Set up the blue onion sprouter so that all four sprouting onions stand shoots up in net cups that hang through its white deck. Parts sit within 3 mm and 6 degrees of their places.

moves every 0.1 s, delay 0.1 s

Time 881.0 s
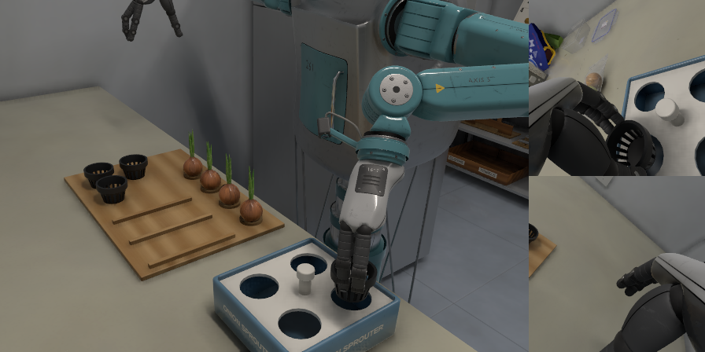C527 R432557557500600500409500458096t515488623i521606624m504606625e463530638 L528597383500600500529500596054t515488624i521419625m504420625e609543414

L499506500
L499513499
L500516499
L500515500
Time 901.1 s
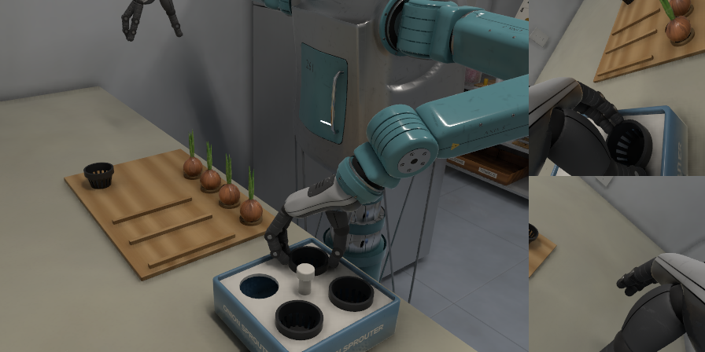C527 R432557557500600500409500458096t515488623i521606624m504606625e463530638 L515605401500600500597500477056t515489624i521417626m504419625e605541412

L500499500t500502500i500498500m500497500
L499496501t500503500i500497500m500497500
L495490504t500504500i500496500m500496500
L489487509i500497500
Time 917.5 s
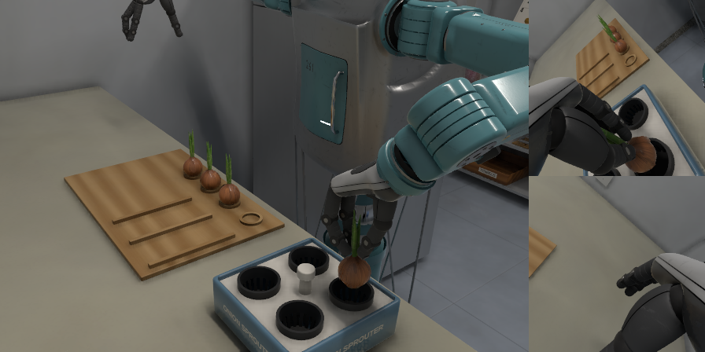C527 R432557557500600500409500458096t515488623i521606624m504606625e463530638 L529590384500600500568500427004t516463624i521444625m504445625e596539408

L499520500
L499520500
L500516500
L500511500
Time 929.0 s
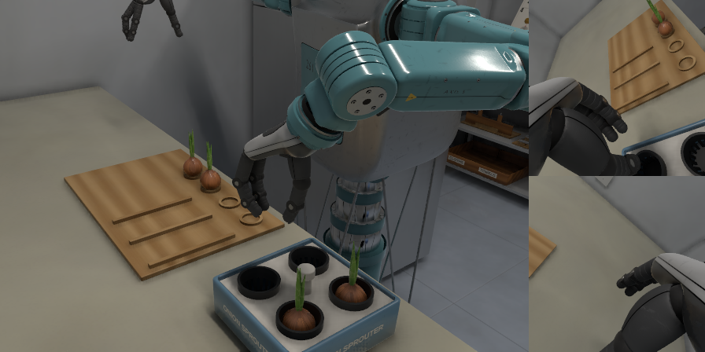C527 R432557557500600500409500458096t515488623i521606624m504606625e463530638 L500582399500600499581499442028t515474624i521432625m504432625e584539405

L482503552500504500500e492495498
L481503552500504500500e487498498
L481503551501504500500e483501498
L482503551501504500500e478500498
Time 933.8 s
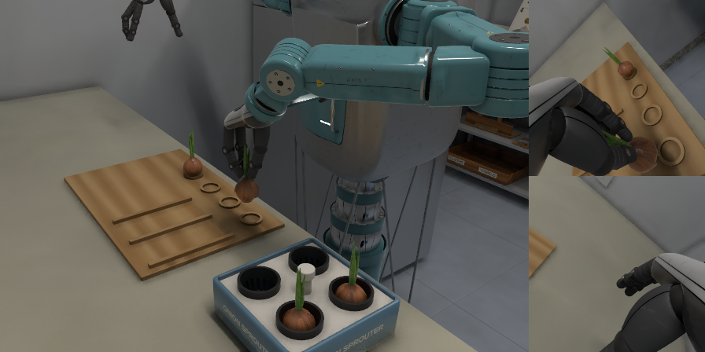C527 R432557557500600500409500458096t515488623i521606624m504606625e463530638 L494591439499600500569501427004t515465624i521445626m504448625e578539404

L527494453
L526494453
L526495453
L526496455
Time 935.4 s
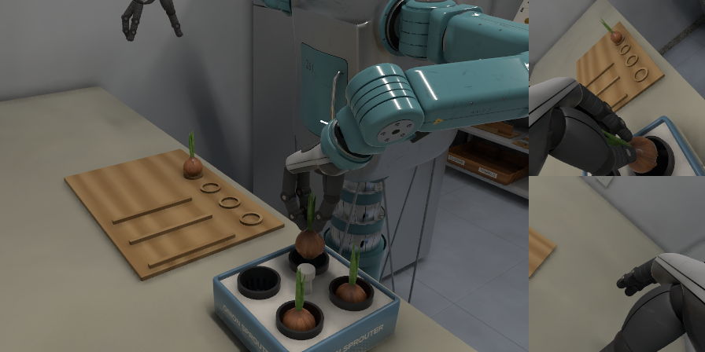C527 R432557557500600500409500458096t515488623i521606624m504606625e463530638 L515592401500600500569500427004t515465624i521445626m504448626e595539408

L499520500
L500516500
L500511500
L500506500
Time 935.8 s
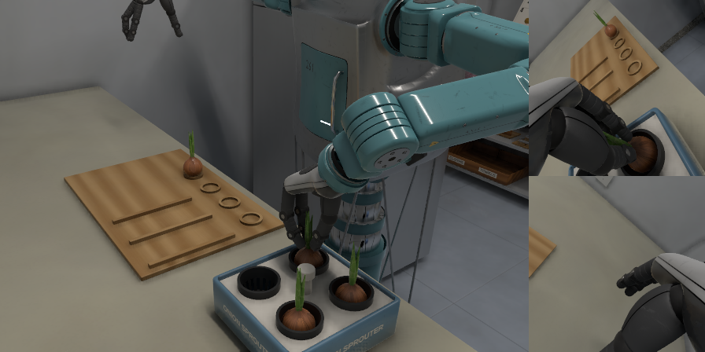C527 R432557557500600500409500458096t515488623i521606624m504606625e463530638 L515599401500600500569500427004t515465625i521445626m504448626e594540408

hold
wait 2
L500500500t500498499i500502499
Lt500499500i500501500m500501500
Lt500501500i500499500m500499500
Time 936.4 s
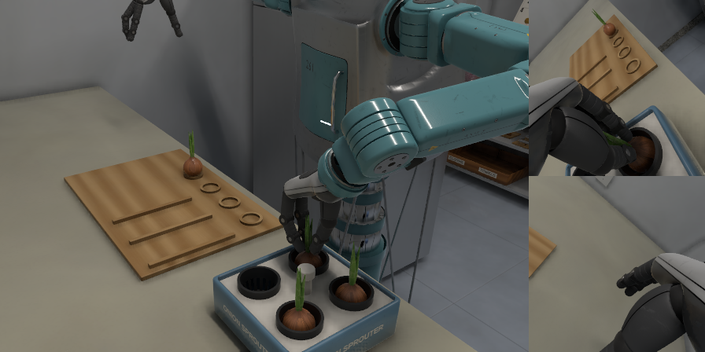C527 R432557557500600500409500458096t515488623i521606624m504606625e463530638 L515600401500600500569500427004t515465625i522445626m504448626e594540408

Lt500502500i500498500m500498500
Lt500502500i500497500m500497500
L500498500t500503500i500497500m500496500
L500495500t500507500i500492500m500489500
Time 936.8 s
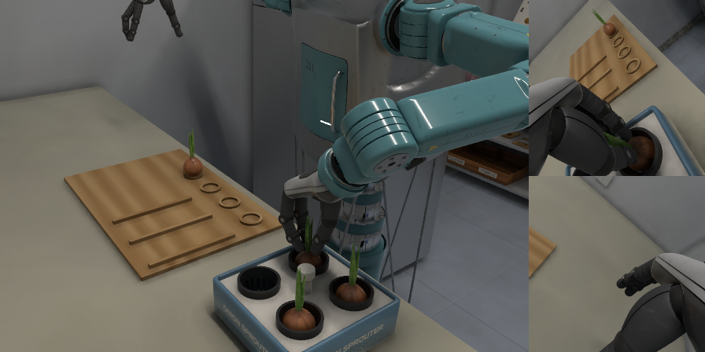C527 R432557557500600500409500458096t515488623i521606624m504606625e463530638 L515600401500600500569500427009t515467625i522442626m504445626e594540408

L500493500t500509500i500490500m500489499
L500487500t500506500m500490500
L500480500t500502500m500495500
L500471501
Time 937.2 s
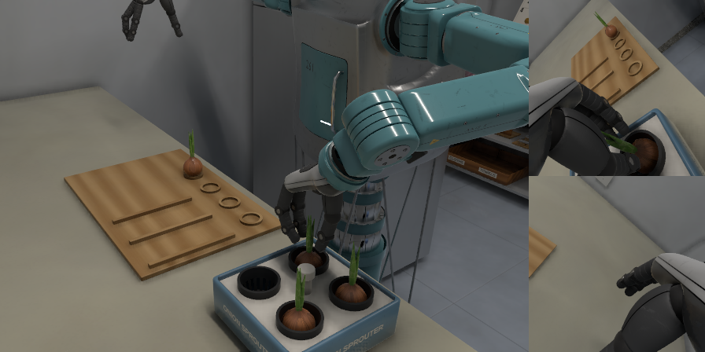C527 R432557557500600500409500458096t515488623i521606624m504606625e463530638 L515595401500600500569500427027t515475625i522433626m504434626e594540408

L498464503
L493459510
L488460520
L481472533
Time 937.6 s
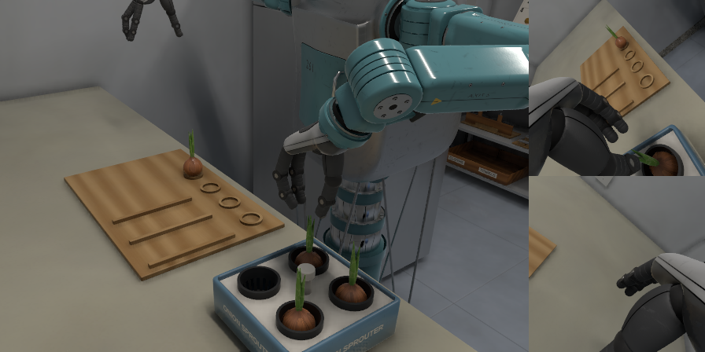C527 R432557557500600500409500458096t515488623i521606624m504606625e463530638 L513580404500600500569500427028t515475625i522432626m504432626e593538407

L476487541
L473499545e483496495
L473505546e480496494
L473507547e476497495
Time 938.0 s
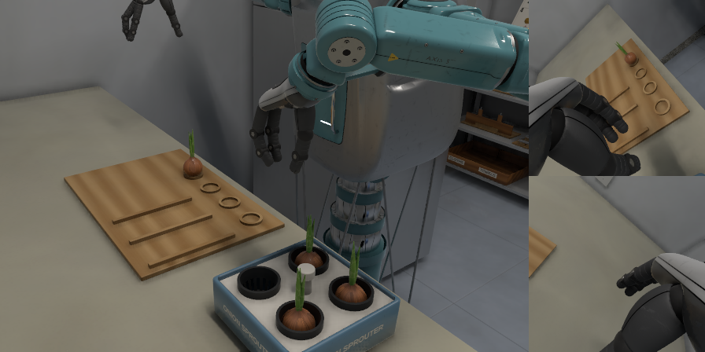C527 R432556557500600500409500458096t515488623i521606624m504606625e463530638 L503575422500600499569499427028t515475625i522432626m504432626e586536405

L473508547e473498495
L472507546
L473507546
L473507546
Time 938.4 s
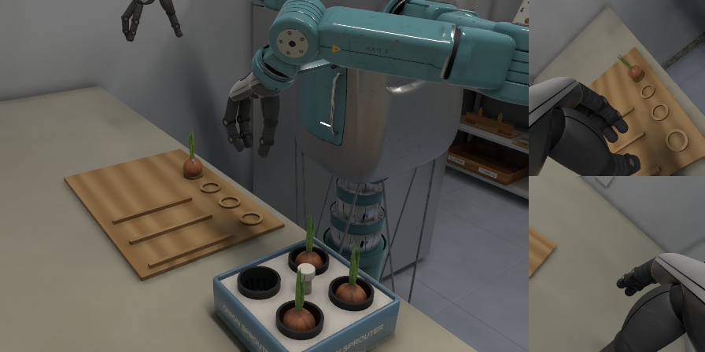C527 R432557557500600500409500458096t515488623i521606624m504606625e463530637 L492578442500600499569499427028t515475625i522432626m504432626e572535404

L473507546
L473507546
L473507546
L473507546e453496512
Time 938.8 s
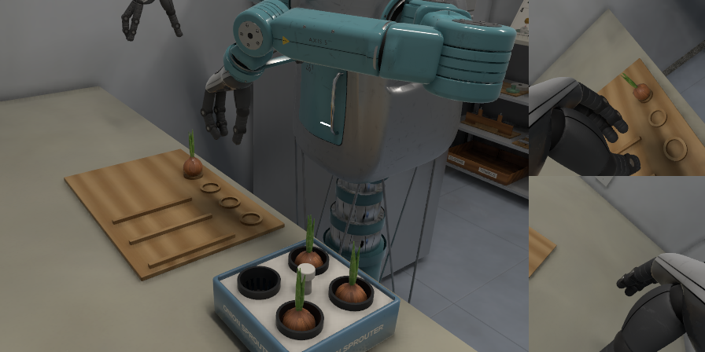C527 R432557557500600500409500458096t515488623i521606624m504606625e463530637 L480581462500600499569499427028t515475625i522432626m504432626e553535406

L473507546e454496515
L473507546e455497518
L474508545e455499522
L476509540e461501522
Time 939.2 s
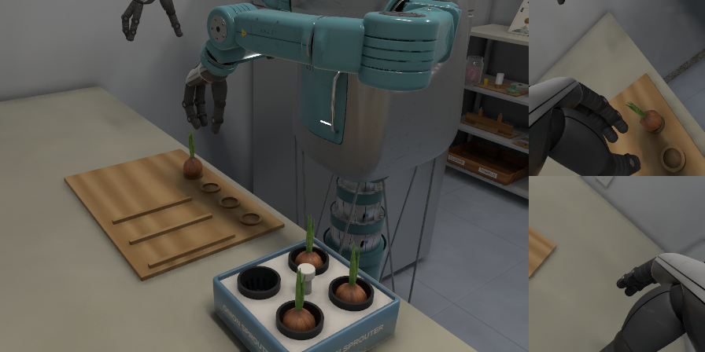C527 R432557557500600500409500458096t515488623i521606624m504606625e463530638 L469584482500600500569500427028t515475625i522432626m504432626e533533414

L480509534e468502521
L485511525e477504516
L491512517
L495508508
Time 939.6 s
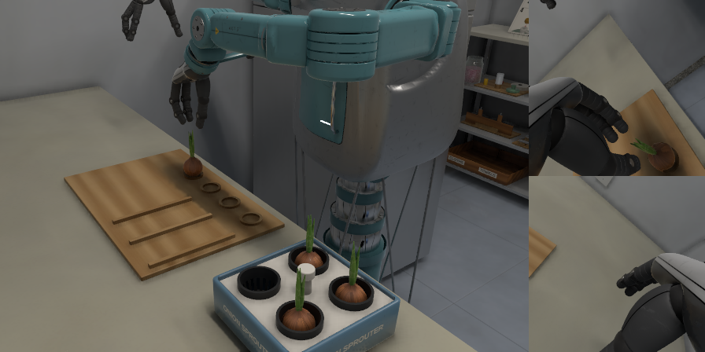C527 R432557557500600500409500458096t515488623i521606624m504606625e463530638 L461589495500600500569499427028t515475625i522432626m504432626e522535422

hold
hold
hold
L500511499t500495500i499504500m500504500
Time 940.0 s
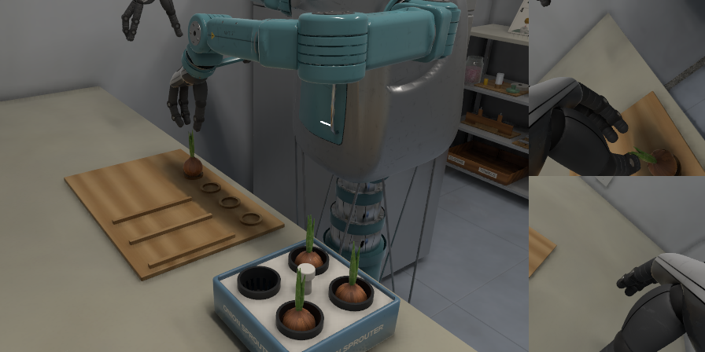C527 R432557557500600500409500458096t515488623i521606624m504606625e463530638 L460590496500600500569500427028t515475625i522432626m504432626e521535422

L501522499t500492500i499506500m500506500
L501529499i500507500m500506500
L500529500501500500500t500494499i500507499m500506499
L500525500t500494499i500507499m500506499
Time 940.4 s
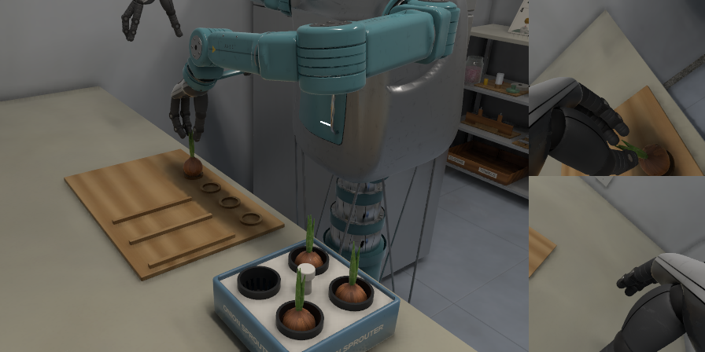C527 R432557557500600500409500458096t515488623i521606624m504606625e463530638 L460599496500600500569500427015t515468625i521438626m504438626e521542422

L500518500t500495500i500506500m500506500
L500510500i500504500m500505500
Lt500502500i500503500m500505500
Lt501497499i500502499m500501499
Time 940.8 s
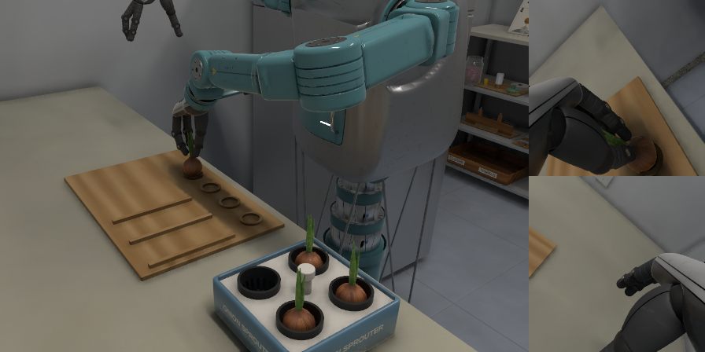C527 R432557557500600500409500458096t515488623i521606624m504606625e463530638 L460605496500600501569501427005t515464625i521444626m504444626e521545422

Lt501495498
Lt500493498i500502499
Lm501501500
hold
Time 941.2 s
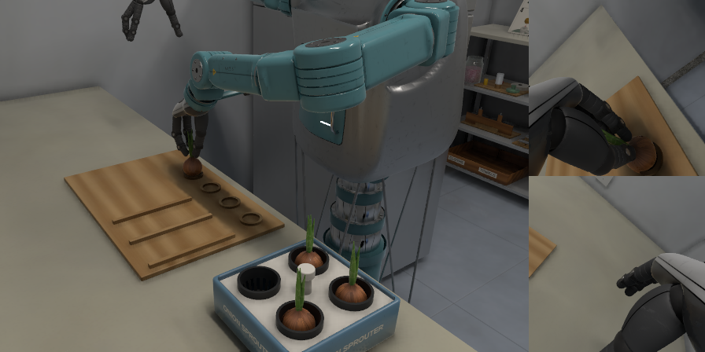C527 R432557557500600500409500458096t515488623i521606624m504606625e463530638 L460606496500600501569500427004t515463624i521445625m504444625e521545422

Lt500496499
hold
hold
L501492497e502491498
L503484492
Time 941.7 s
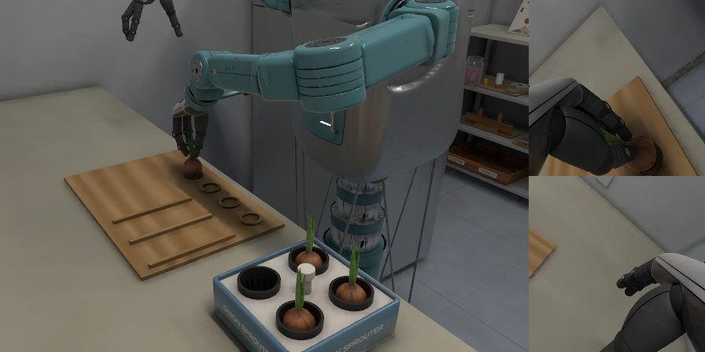C527 R432557557500600500409500458096t515488623i521606624m504606625e463530638 L461605495500600500569500427004t515463624i521445625m504444626e522543422

L507480482
L511481471
L514484460
L516487454
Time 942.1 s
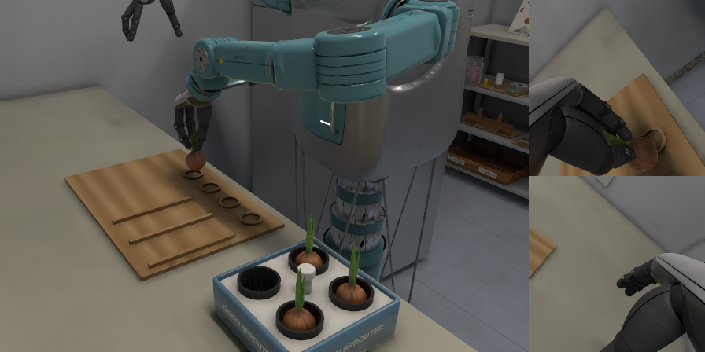C527 R432557557500600500409500458096t515488623i521606624m504606625e463530638 L465597484500600501569501427004t515463624i521445625m504444626e531539415

L517490451
L518493449e540497483
L518495449
L518495449
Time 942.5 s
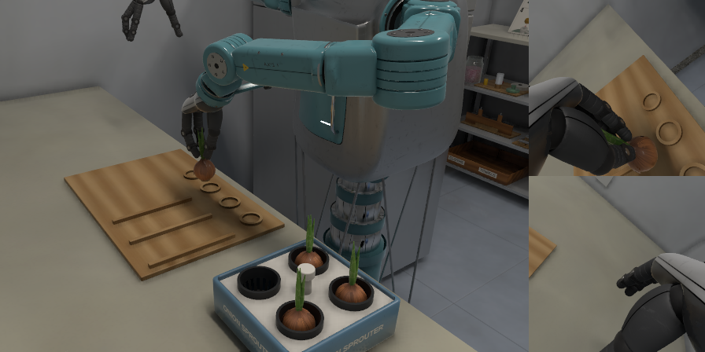C527 R432557557500600500409500458096t515488623i521606624m504606625e463530638 L472593462499600501569501427004t515463624i521445625m504444626e549539407

L518496449
L518496449
L517496449
L517495449e524497498
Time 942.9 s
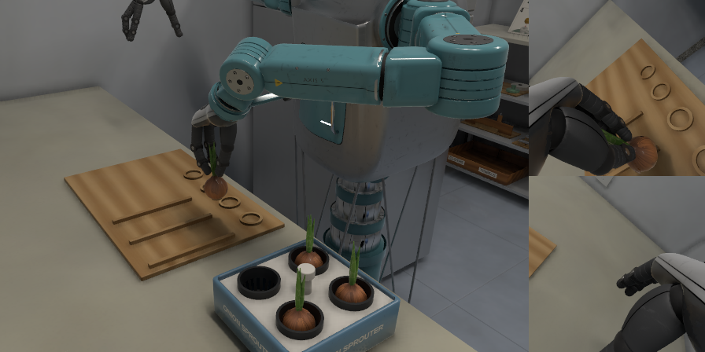C527 R432557557500600500409500458096t515488623i521606624m504606625e463530638 L480591441500600501569501427004t515463624i521445625m504444626e563540404

L518495449
L518495449
L518496450t501496499m500503498
L517496449
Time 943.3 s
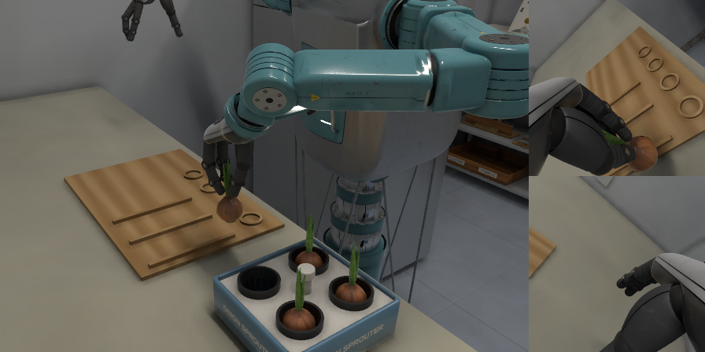C527 R432557557500600500409500458096t515488623i521606624m504606625e463530638 L487589419500600501569501427004t515463624i521445625m504444626e572539404

L518496450
L518497451
L516498456
L513500462
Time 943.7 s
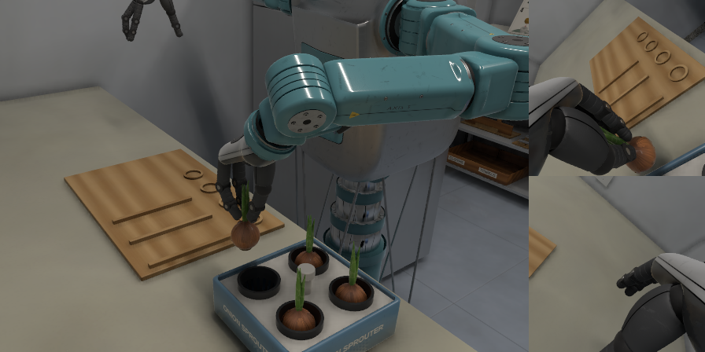C527 R432557557500600500409500458096t515488623i521606624m504606625e463530638 L494588398499600501569501427004t516464624i521445625m504445625e574540404

L510502471m500501500e494497499
L507504479
L503503489
L501501497
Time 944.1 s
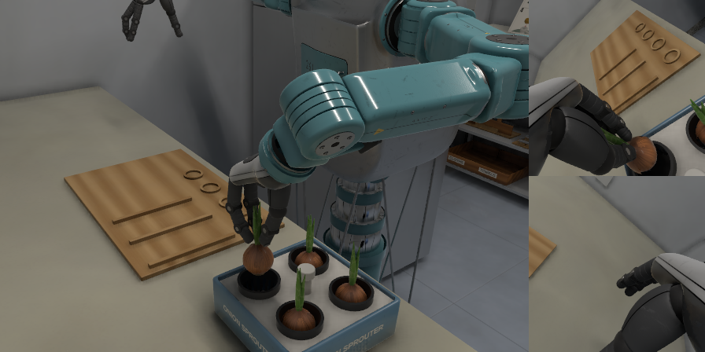C527 R432557557500600500409500458096t515488623i521606624m504606625e463530638 L498589389500600501569501427004t516463624i521445625m504445625e572540404

L500500500499500500500
hold
L500501500
L500507500
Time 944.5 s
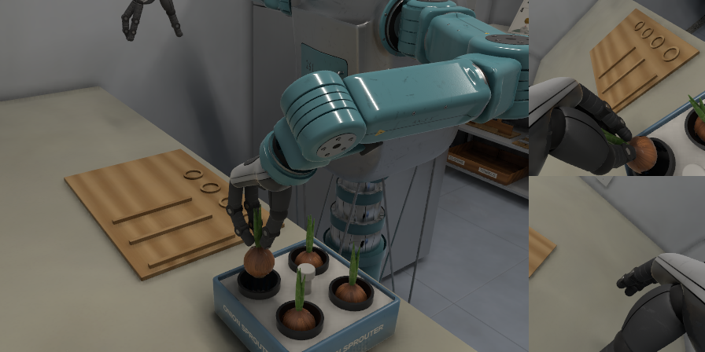C527 R432557557500600500409500458096t515488623i521606624m504606625e463530638 L498589389500600500569500427004t516463624i521445625m504445625e572539404

L500515499
L499520499
L499520500
L500516500
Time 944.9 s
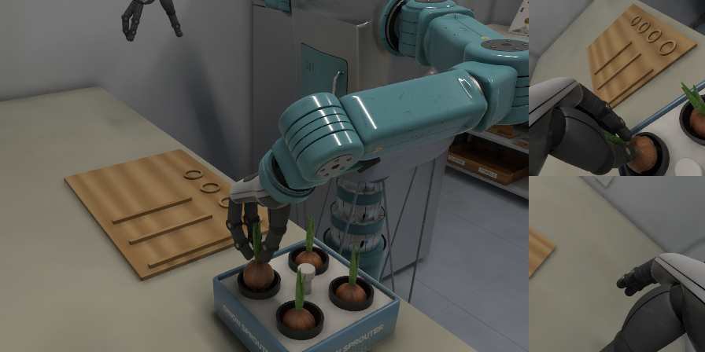C527 R432557557500600500409500458096t515488623i521606624m504606625e463530638 L497597388500600500569500427004t516463624i521445625m504445625e572542404

L501511500
hold
L500502500
hold
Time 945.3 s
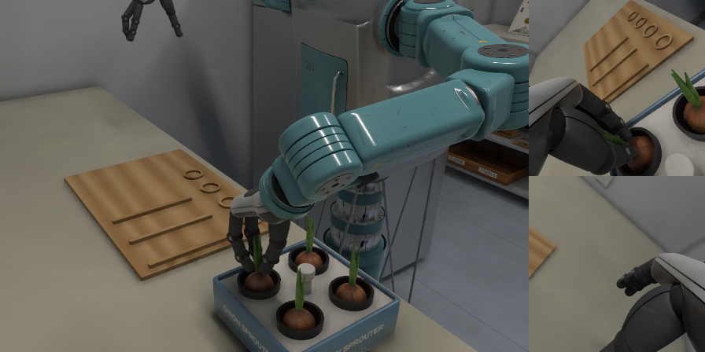C527 R432557557500600500409500458096t515488623i521606624m504606625e463530638 L498600388500600500569500427004t516463624i521445625m504445625e572543404

hold
Lt500497499i500502499
L500500500t500499500i500501500m500501500
Lt500501500i500499500m500499500
Lt500501500i500499500m500498500
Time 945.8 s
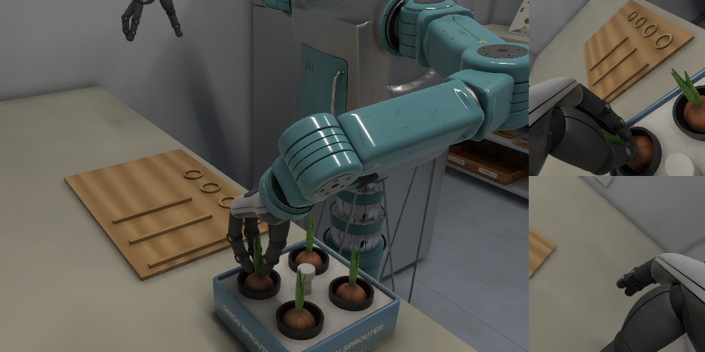C527 R432557557500600500409500458096t515488623i521606624m504606625e463530638 L498600388500600500569500427005t516464624i522444625m504445626e571543404

L500499500t500502500i500498500m500497500
L500498500t500503500i500497500m500497500
L500495500t500506500i500494500m500493500
L500493500t500511500i500489500m500489500
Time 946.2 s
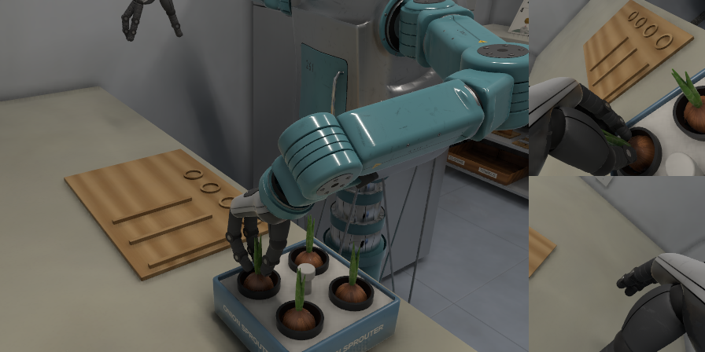C527 R432557557500600500409500458096t515488623i521606624m504606625e463530638 L498599388500600500569500427010t515467624i522442625m504441626e572543404

L500489500t500515500i500485500m500485500
L500484500t500517500i500482500m500484500
L500477500t500511500m500488500
L500471500
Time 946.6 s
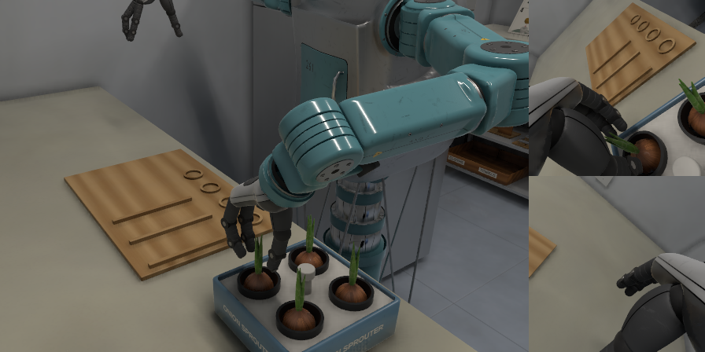C527 R432557557500600500409500458096t515488623i521606624m504606625e463530638 L498594388500600500569500427044t515483625i522424625m504424626e572541404

L500464500
L502459498
L509461491e499487500
L516467483e499487500
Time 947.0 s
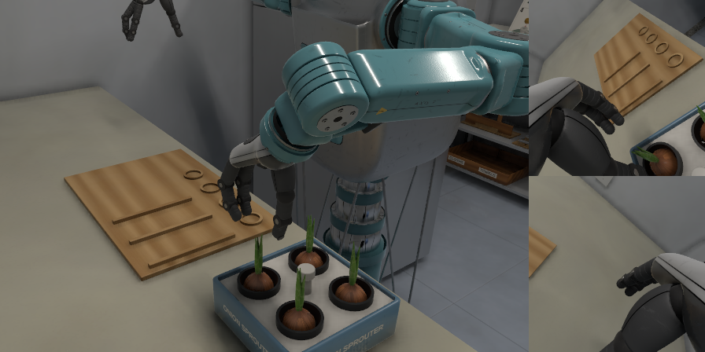C527 R432557557500600500409500458096t515488623i521606624m504606625e463530638 L499576387500600500569500427052t515486624i522419625m504420626e572536404

L521478478
L522489477
L518495480
L513497485
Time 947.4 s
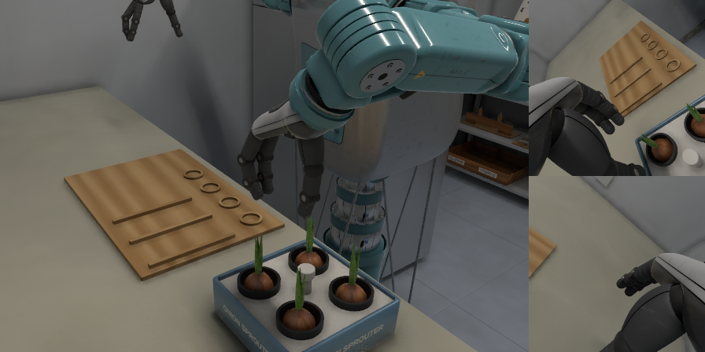C527 R432557557500600500409500458096t515488623i521606624m504606625e463530638 L507570378499600500569501427052t515486624i522419625m504420626e572534404

L507499492
L503500498
hold
hold
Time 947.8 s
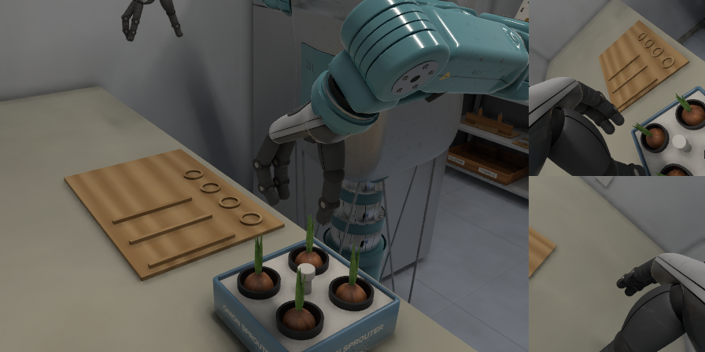C527 R432557557500600500409500458096t515488623i521606624m504606625e463530638 L510569376500600500569500427052t515486624i522419625m504420626e572534404

hold
hold
hold
hold
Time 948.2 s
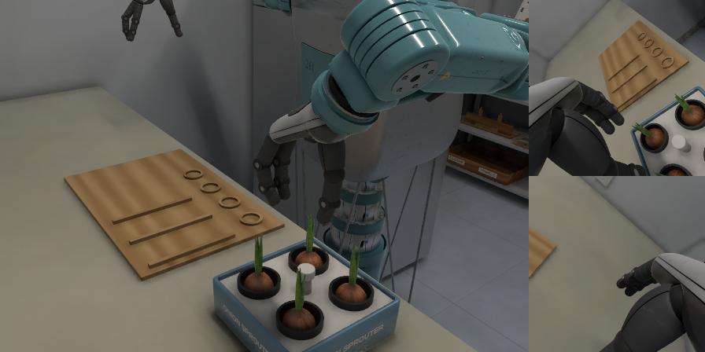C527 R432557557500600500409500458096t515488623i521606624m504606625e463530638 L510569376500600500569500427052t515486624i522419625m504420626e572534404

hold
hold
hold
hold
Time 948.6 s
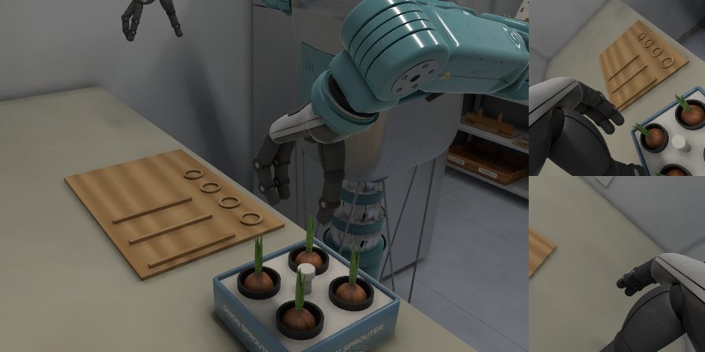C527 R432557557500600500409500458096t515488623i521606624m504606625e463530638 L510569376500600500569500427052t515486624i522419625m504420626e572534404

done
